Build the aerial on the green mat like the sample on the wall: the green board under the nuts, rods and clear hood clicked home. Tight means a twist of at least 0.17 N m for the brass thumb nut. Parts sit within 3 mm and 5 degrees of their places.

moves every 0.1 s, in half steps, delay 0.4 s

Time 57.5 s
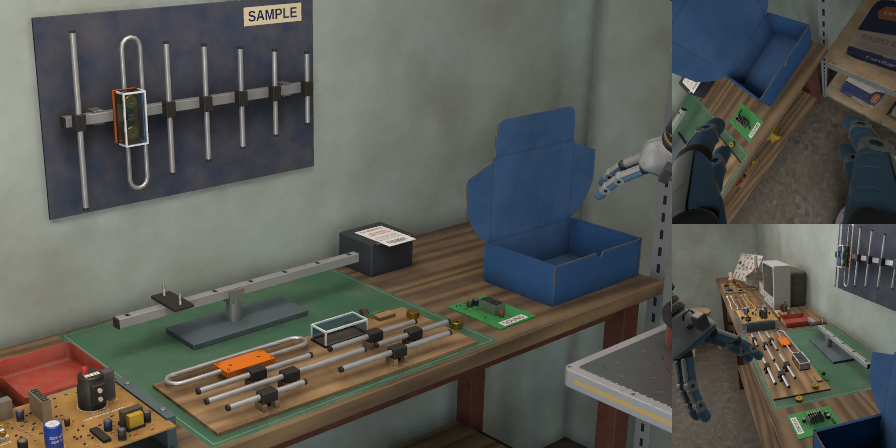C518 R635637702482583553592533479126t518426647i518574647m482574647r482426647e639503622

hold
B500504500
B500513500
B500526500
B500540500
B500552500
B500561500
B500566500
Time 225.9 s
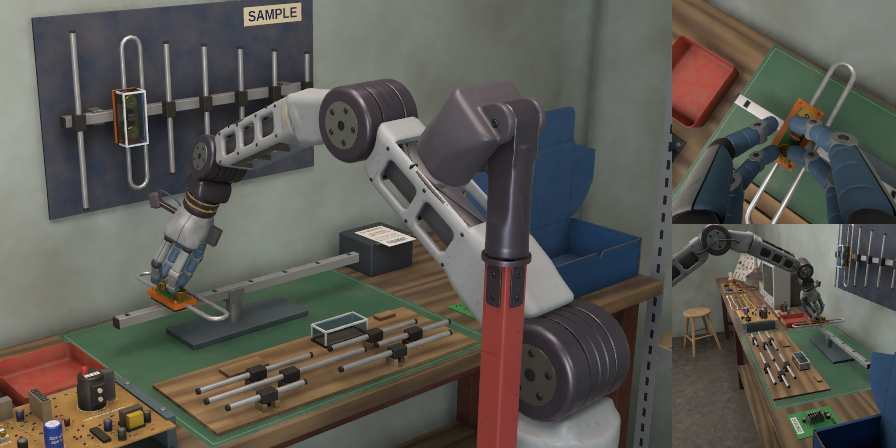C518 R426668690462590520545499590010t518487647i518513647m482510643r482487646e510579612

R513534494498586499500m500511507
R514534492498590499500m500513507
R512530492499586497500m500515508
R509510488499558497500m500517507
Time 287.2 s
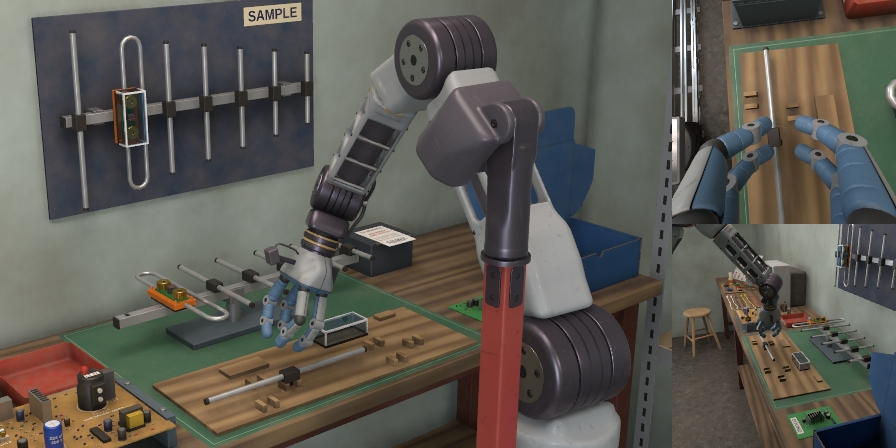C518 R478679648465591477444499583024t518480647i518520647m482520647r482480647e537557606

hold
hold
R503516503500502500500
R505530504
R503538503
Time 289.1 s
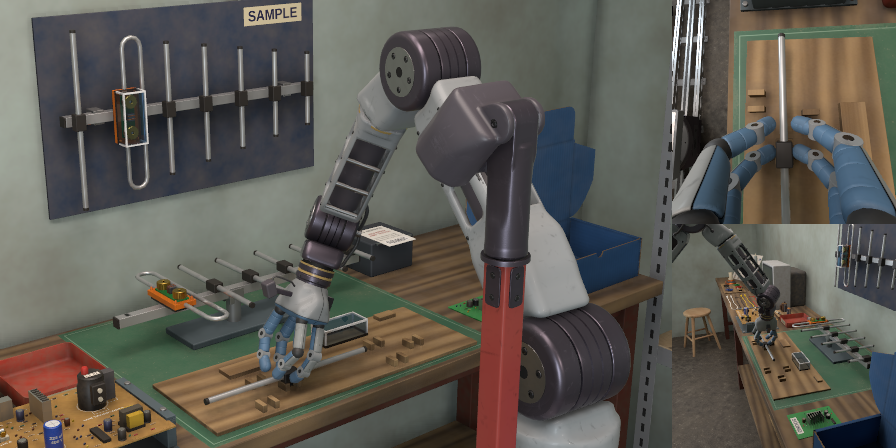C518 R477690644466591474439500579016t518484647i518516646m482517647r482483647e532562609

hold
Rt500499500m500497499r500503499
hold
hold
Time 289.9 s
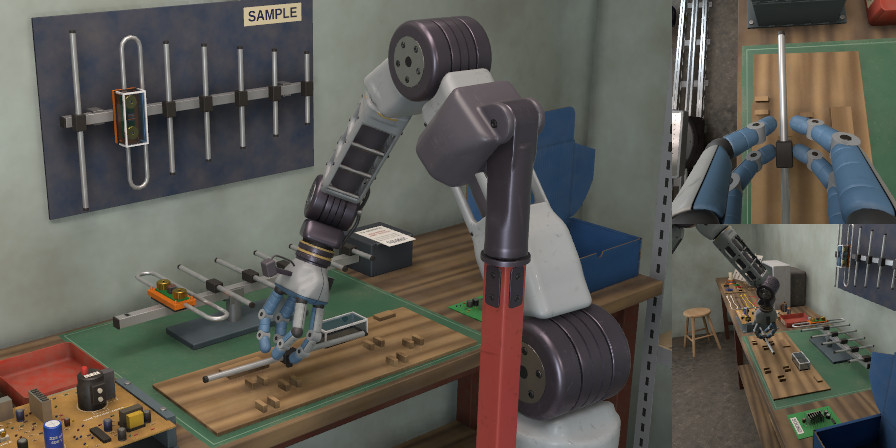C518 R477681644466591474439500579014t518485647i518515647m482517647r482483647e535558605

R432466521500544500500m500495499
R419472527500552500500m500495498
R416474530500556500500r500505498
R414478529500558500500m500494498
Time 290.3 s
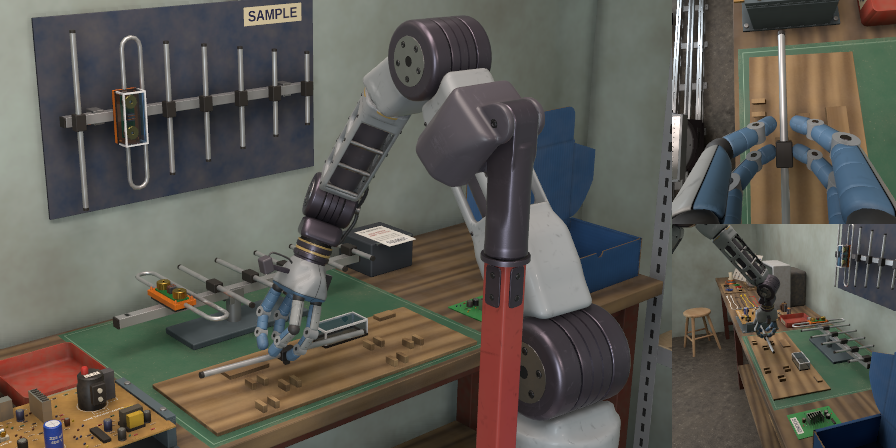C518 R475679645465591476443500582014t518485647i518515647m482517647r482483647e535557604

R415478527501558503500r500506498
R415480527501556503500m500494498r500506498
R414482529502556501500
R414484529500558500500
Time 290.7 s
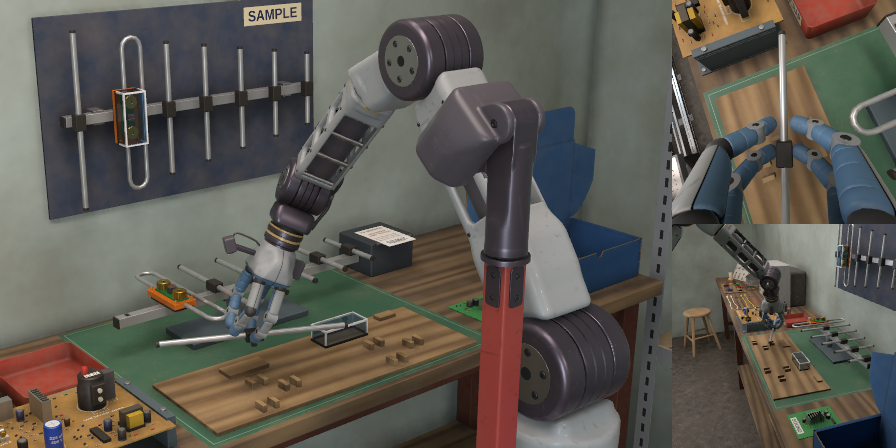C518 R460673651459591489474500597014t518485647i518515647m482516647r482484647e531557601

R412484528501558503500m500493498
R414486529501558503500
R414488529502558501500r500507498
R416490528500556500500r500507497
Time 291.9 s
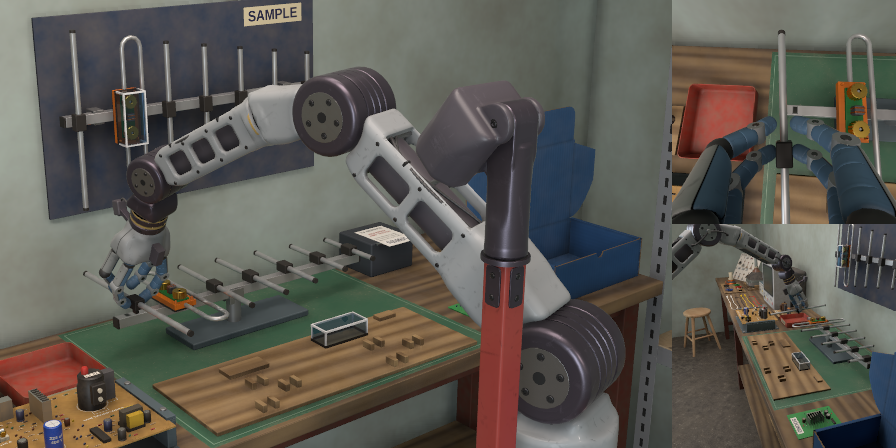C518 R411666669471590533576500565014t518485647i518515647m482516647r482484646e501577598

Rm500492498
hold
Rm500491498
Rm500491497r500509497
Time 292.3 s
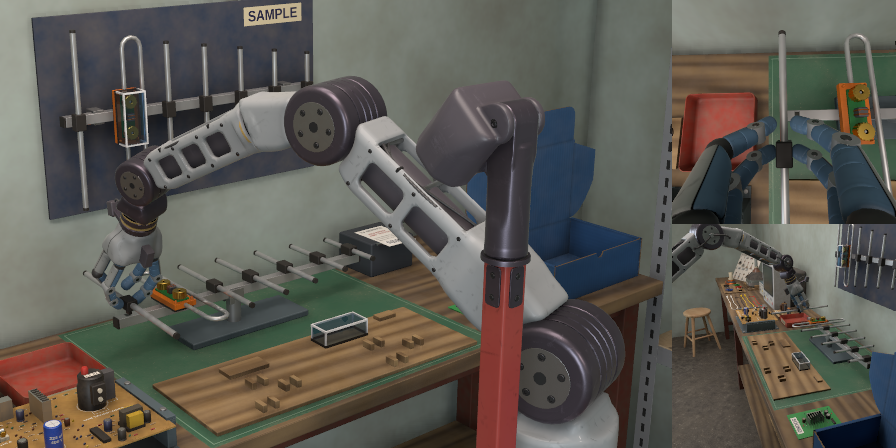C518 R410666669472590534578500563014t518485647i518515647m482516647r482484647e500577598

R499500504
R493504523
R487508546498502499500
R483516562496502499500m500490496r500510496
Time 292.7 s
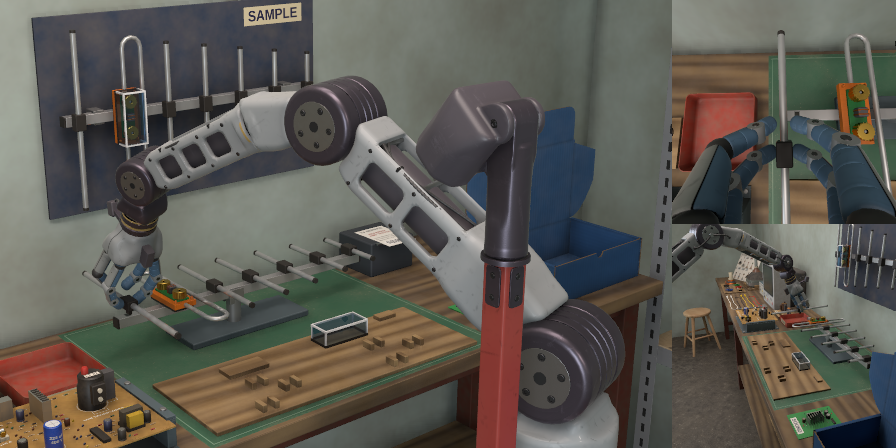C518 R410666669472590534578500563014t518485647i518515647m482516647r482484647e500577598

R481516561496500499500
R487522544496500499500
R493524523
R497528507
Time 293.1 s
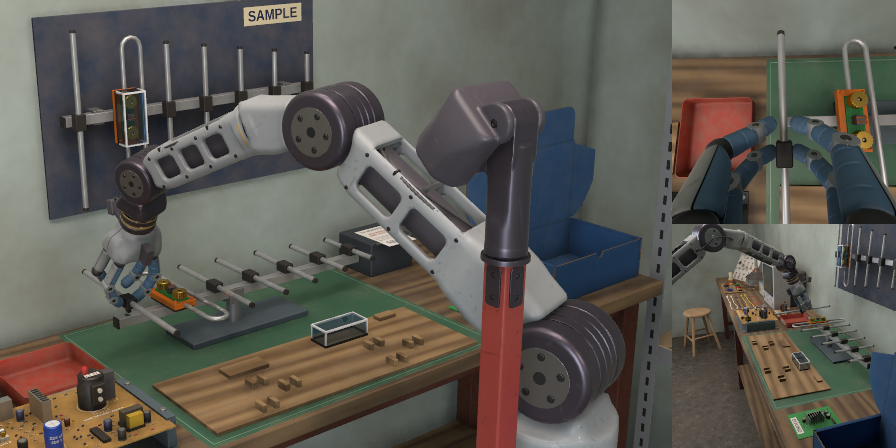C518 R408667675473590533578501562014t518485647i518515647m482516647r482484647e498584603

R499526502
R501518498r500511496
hold
R500500500
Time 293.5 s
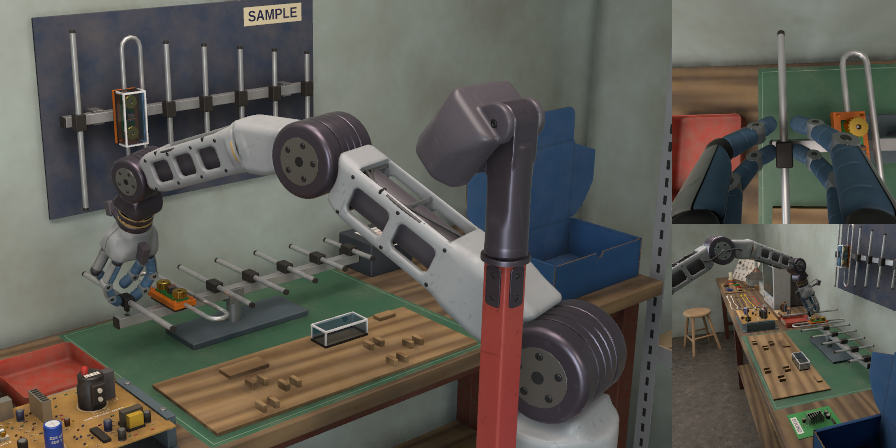C518 R406671682474591531578501563014t518485647i518515647m482516647r482484647e495592607

Rm500489496
hold
hold
Rt500497500i500504500m500493496r500508497
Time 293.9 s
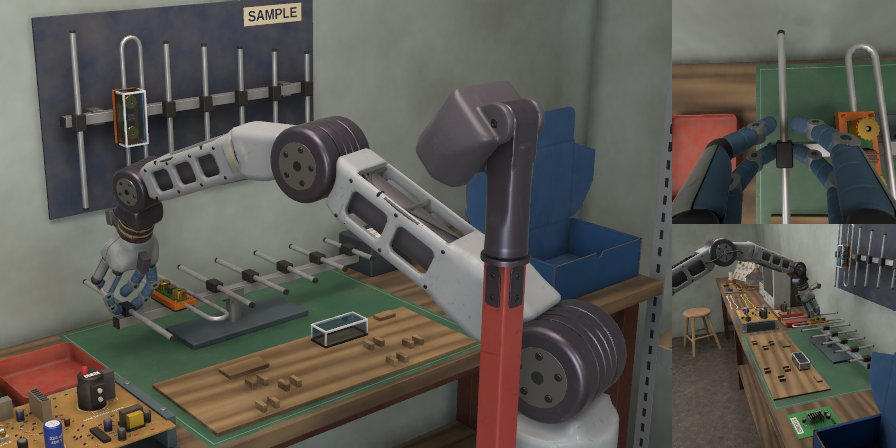C518 R406674683473591532578501562014t518485647i518515647m482516647r482484647e495593608

Rt500493500i500507500m500497496r500503497
Rt500491500i500510500m500502497r500498497
Rt500492500i500508500m500504498r500496498
Rm500505499r500495499
Rm500506501r500493501
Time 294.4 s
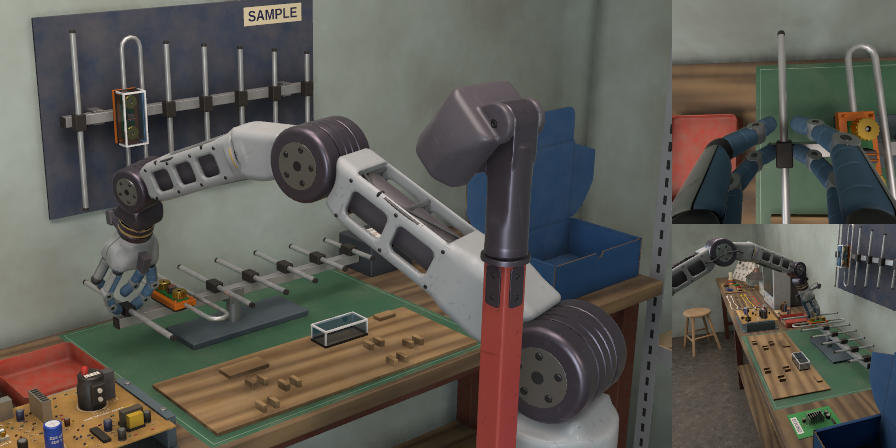C518 R406674683473591532578501562015t518484647i518515647m482516647r482484647e495593608

Rm500506503r500494502
Rr500495502
hold
hold
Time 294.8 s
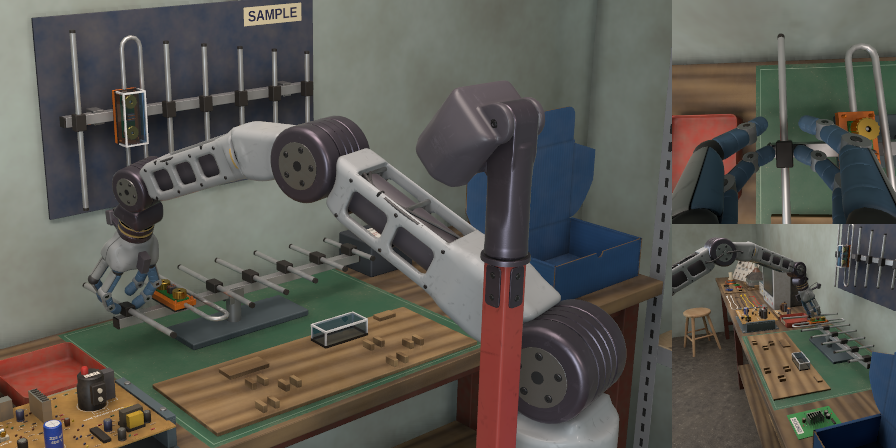C518 R406674683473591532578501562035t518474647i518525647m482520644r482481644e495593608

hold
hold
hold
hold
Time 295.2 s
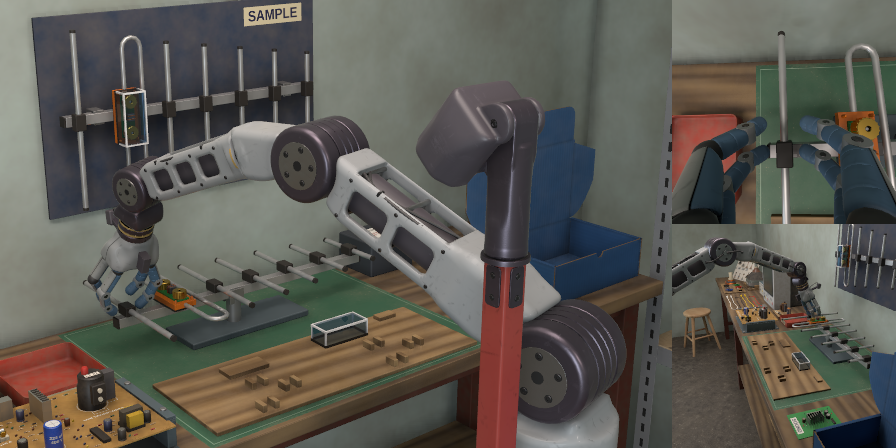C518 R406674683473591532578501562036t518474647i518526647m482526647r482474646e495593608

hold
R500486500
R500474500
R500468500502500501500
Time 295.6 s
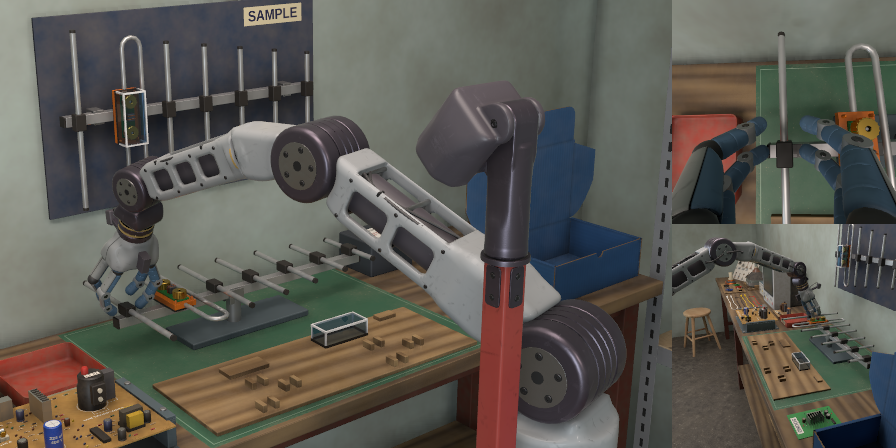C518 R406674683473591532578501562036t518474647i518526647m482526647r482474646e495593608

R501478498503500499500
R501486498503500499500
hold
hold
Rt500502500i500498500m500498500r500501500
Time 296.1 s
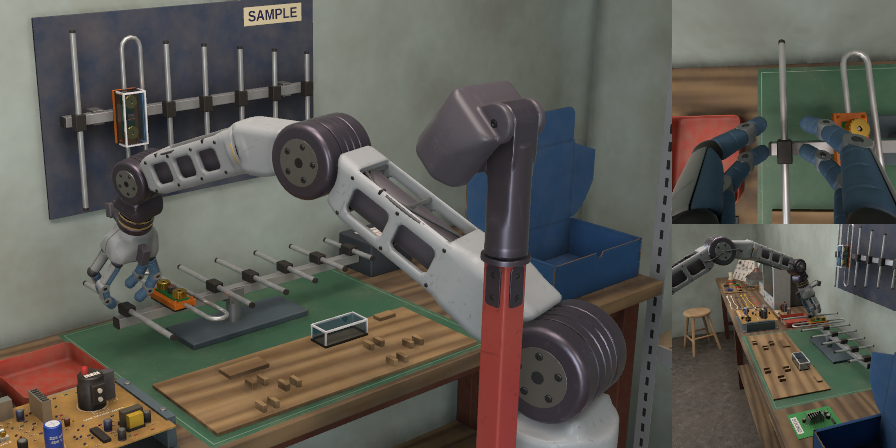C518 R406670683473591532578501562036t518474647i518526647m482526647r482474646e496591607

Rt500506500i500495500m500495500r500504500
Ri500495500m500495500
Rt500506500i500495500m500495500r500504500
Rt500506500i500495500m500495500r500504500
Rt500506500i500495500m500495500r500504500
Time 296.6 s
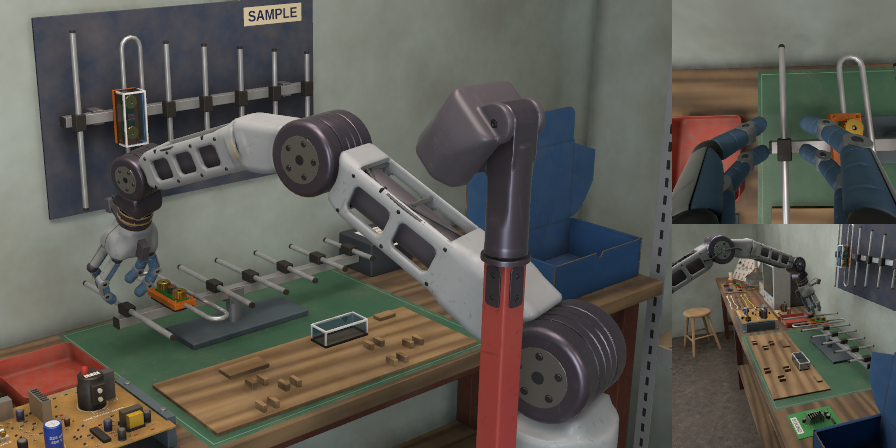C518 R406669683474591533578500562035t518474647i518525647m482525647r482474646e496590607

Rt500506500i500495500m500495500r500504500
Rt500506500i500495500m500495500r500504500
Ri500495500m500495500r500504500
Ri500495500m500495500r500504500
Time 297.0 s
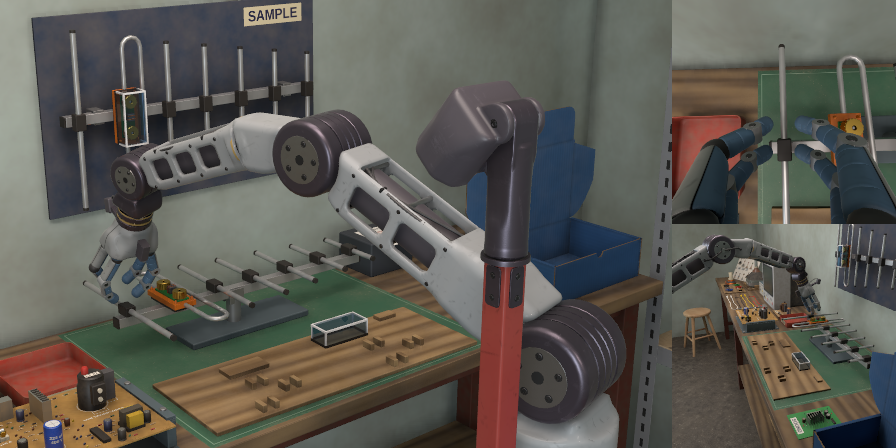C518 R406669683474591533578500562019t518483647i518519647m482518647r482480646e496590607

Rm500496500r500504500
Rr500504500
R500502500r500504500
R499514502i500499500r500503500
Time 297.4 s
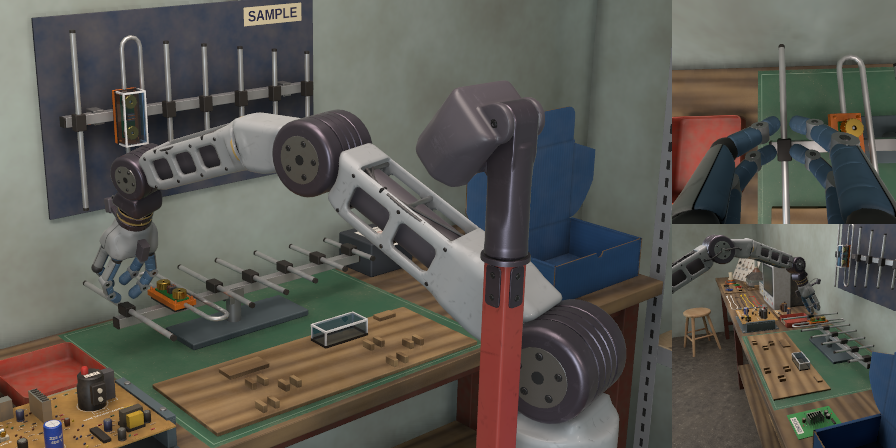C518 R406669683474591533578500562008t518489647i518513647m482513647r482484646e496590607

R499528502
R499536502
R499540502
R499542502
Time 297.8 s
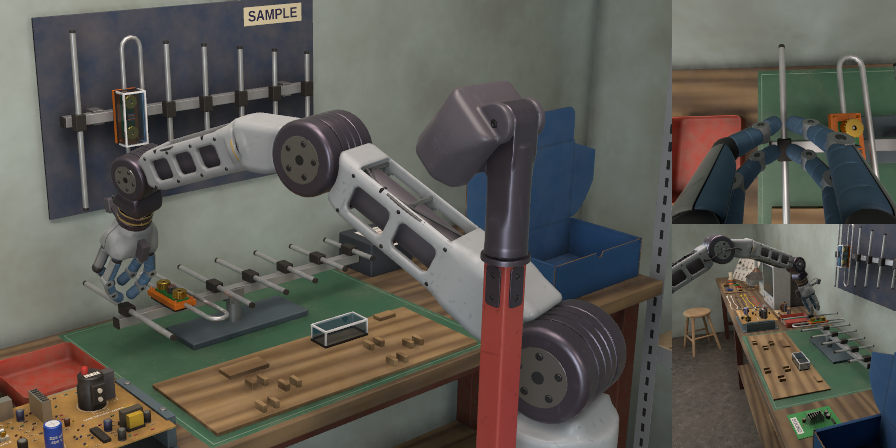C518 R406669683474591533578500562004t518490647i518510647m482510647r482489646e496591607

Rr500501502
R500538500m500501502
hold
hold
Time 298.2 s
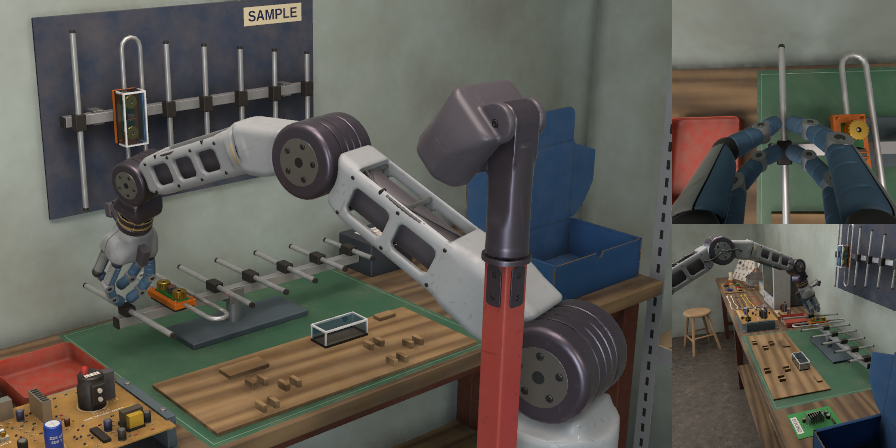C518 R405671683473590533578500563003t518490647i518509647m482509645r482490645e495592607

R503516499m500500503r500499503
R504494500
R514478508
R526462521m500501501
R551460541m500500499r500500499
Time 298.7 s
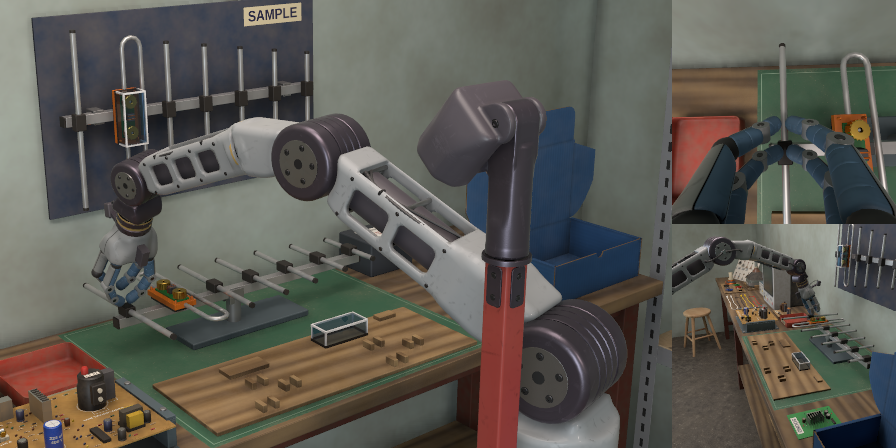C518 R405671683473591533578500563003t518490647i518509647m482510645r482491645e495592607

R574472558
R590486573
R594494574m500500499r500500499
R592506574
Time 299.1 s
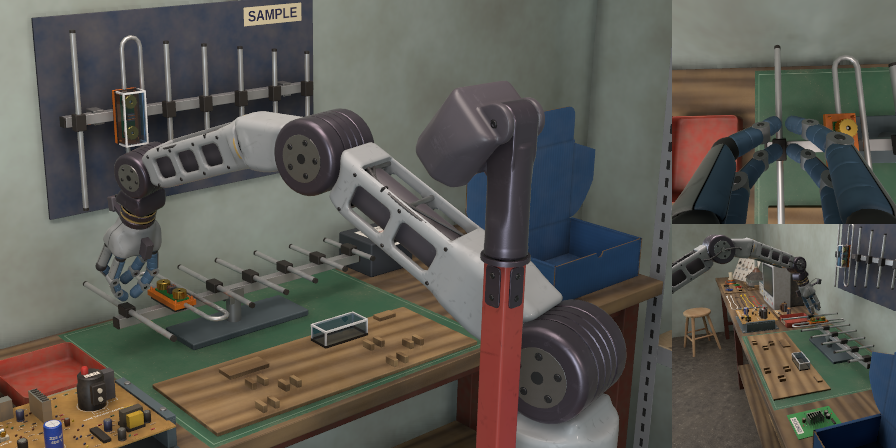C518 R408667684474591533578500563003t518490647i518509647m482510648r482490648e497589608

R587512570
R574524558
R554530544
R527538525
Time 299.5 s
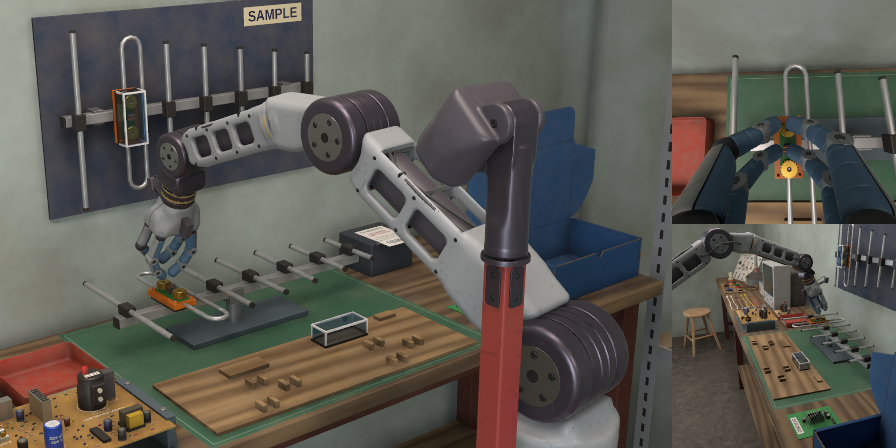C518 R427663699474591533578500563003t518490647i518509647m482509647r482491647e509583615

R511540511
R499538502
R498538499
R498540499m500501501
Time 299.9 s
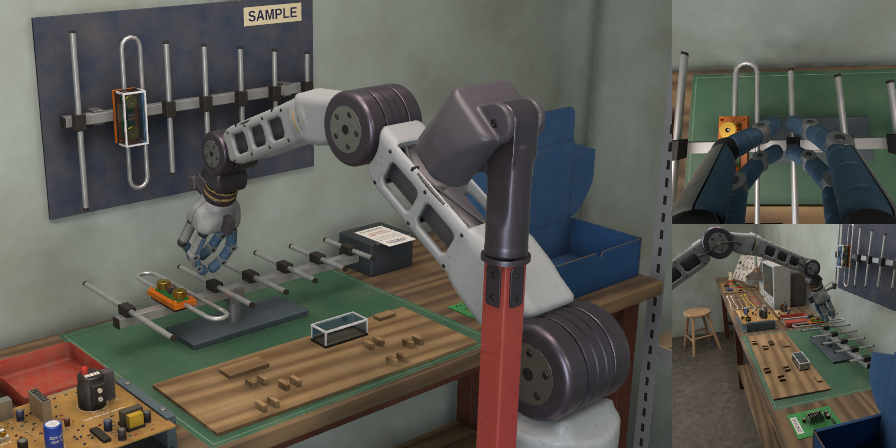C518 R439667710474591533578500563003t518490647i518509647m482509646r482491646e514583619

Rm500501502r500499502
hold
Rm500501503r500499503
hold
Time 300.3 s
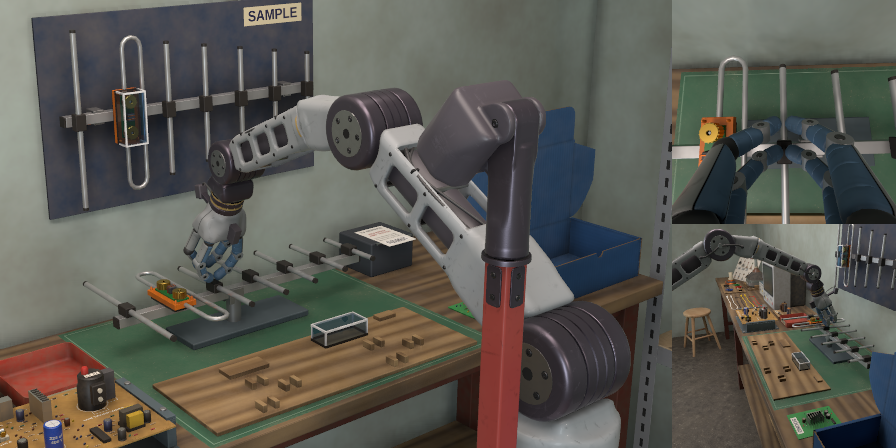C518 R441671711473590533578500563003t518490647i518509647m482509645r482491645e514585621

R500528500r500499503
R501508498m500502503
R503494499r500498503
R506482502
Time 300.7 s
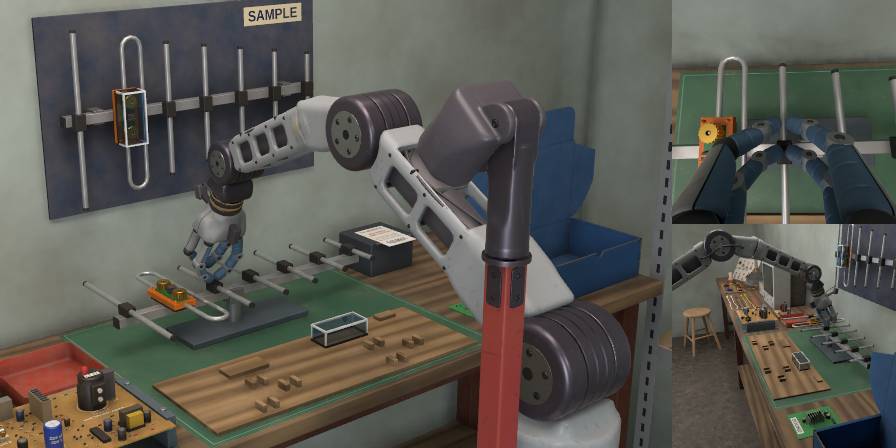C518 R441671711474591533578500562003t518490647i518509647m482509645r482491645e514586621

R518478513
R538480530m500500499r500501499
R554492542
R560498549m500499499
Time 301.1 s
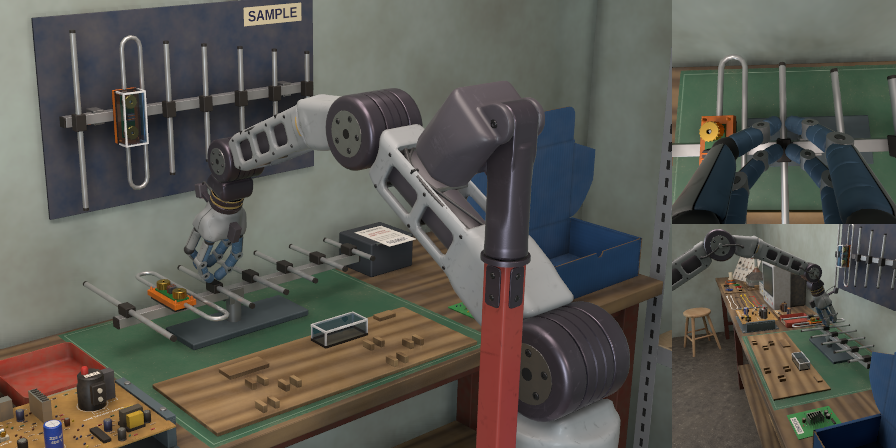C518 R441670711474591532578500562003t518490647i518509647m482510648r482490648e514585621

R554506544r500500499
R539512532
R523520519
R509528510
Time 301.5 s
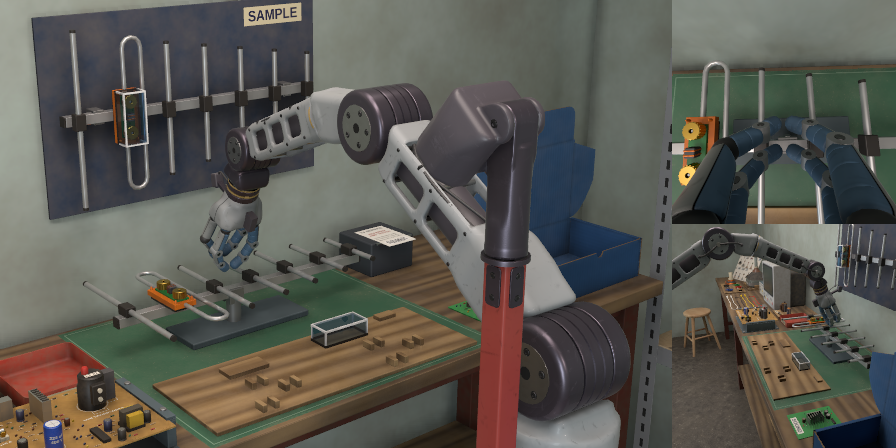C518 R451667719474591533578500562003t518490647i518509647m482510647r482491647e519584624

R500532504
R497536501
R497540501
Rm500502501
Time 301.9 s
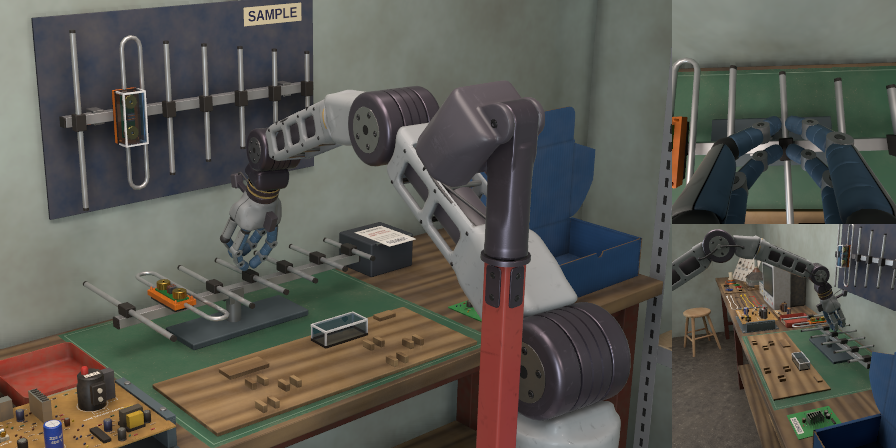C518 R456670723474591533578500563003t518490647i518509647m482510647r482490647e521585626

R498538499
Rm500502502r500499502
Rm500502503r500499503
R500534500
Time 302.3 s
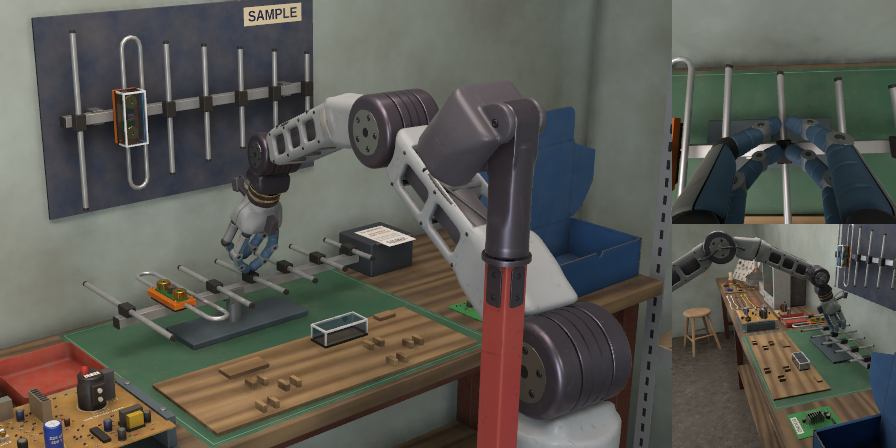C518 R456671724474591533578500562003t518490647i518509647m482508645r482491645e521587627

R501518498r500498504
R503500499m500503504
R504488500m500503503r500497503
R510480506
R528478522m500500499r500499500
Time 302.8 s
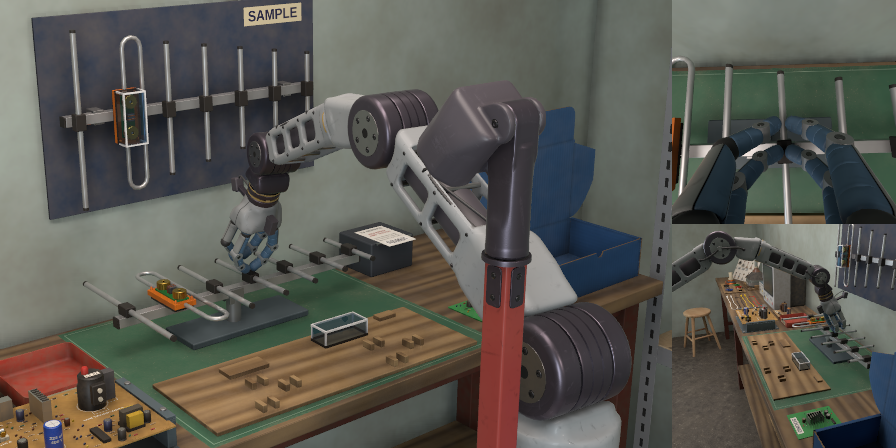C518 R456671724474591533578500562003t518490647i518509647m482509646r482492646e521587627

R547486539m500499498r500501498
R559494548
R559502548
R546510537
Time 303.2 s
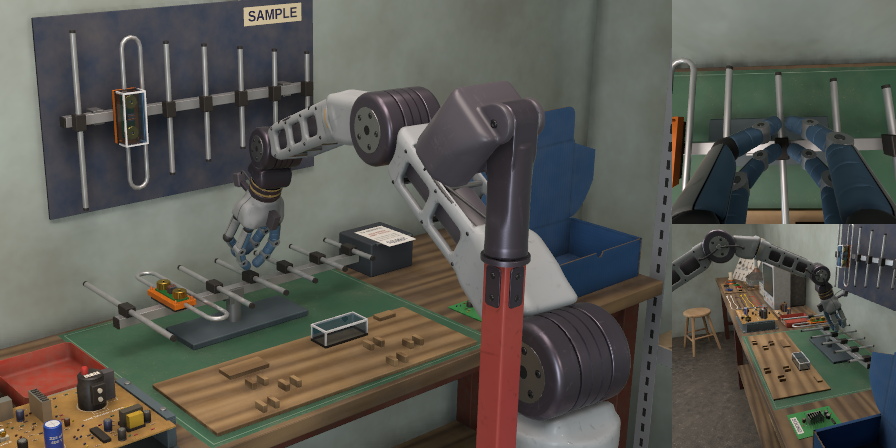C518 R458668724474591533578500562003t518490647i518509647m482511649r482489649e522586627

R530516527
R514524514
R506530507
R499536502
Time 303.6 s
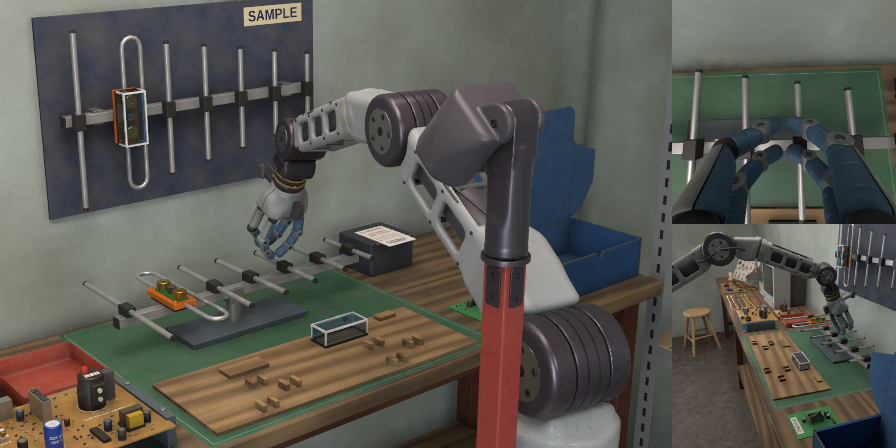C518 R469667733474591533578500562003t518490647i518509647m482510647r482491647e527587631

R497538501
R498540499
hold
R498538499r500499503
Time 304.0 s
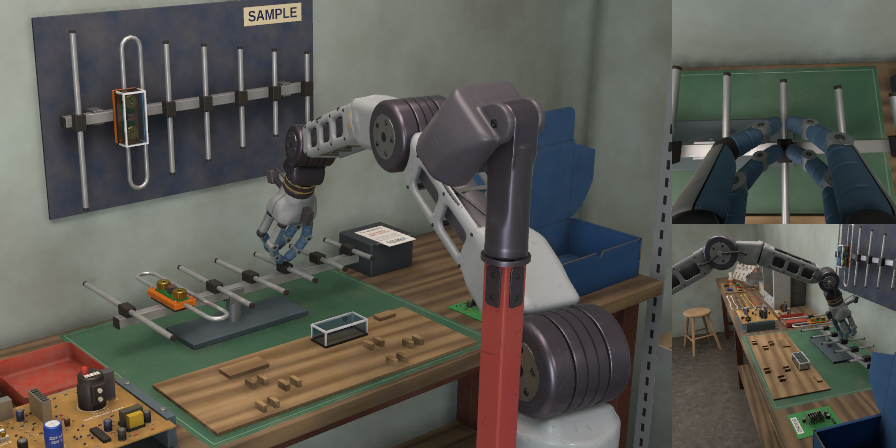C518 R472671736474590534578500562003t518490647i518509647m482509646r482491646e529590634

Rm500501503
hold
R499528497
R501510498m500502503r500498503
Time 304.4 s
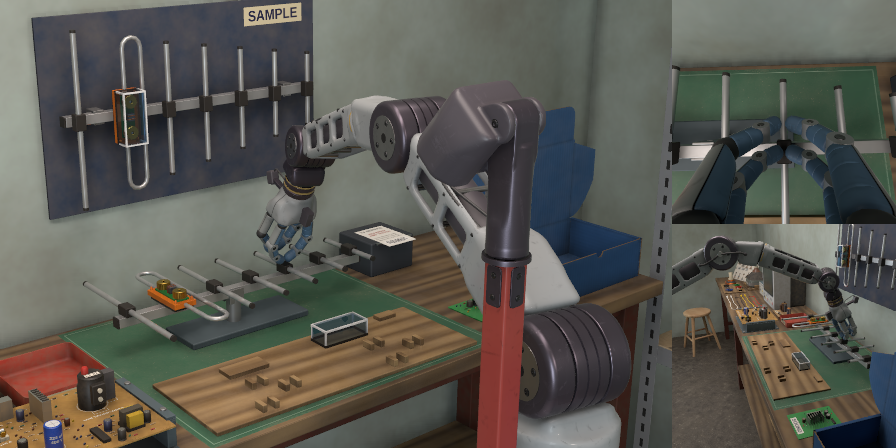C518 R472671736474591533578499562003t518490647i518509647m482509645r482491645e529591634

R503494499r500498503
R506484502
R518478513
R538480530m500500499r500500499
R554490542r500501499
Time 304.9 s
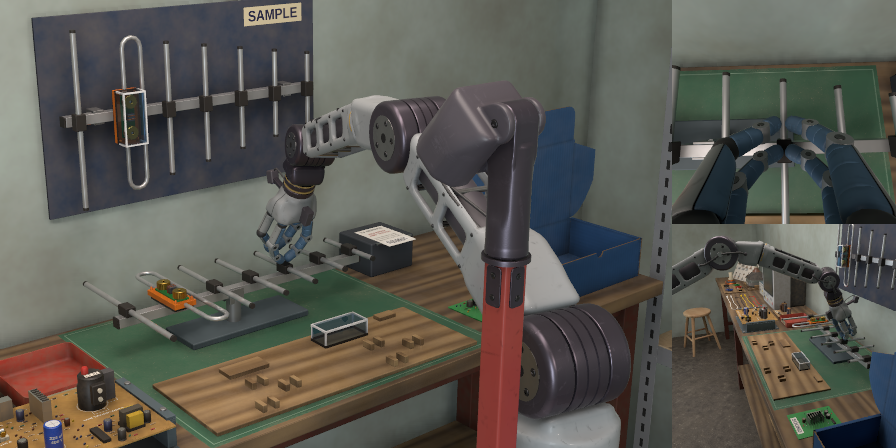C518 R472671736474591533578500562003t518490647i518509647m482509646r482492646e529590634

R560500549m500499499r500501499
R554506544r500501499
R541514533
R523520519
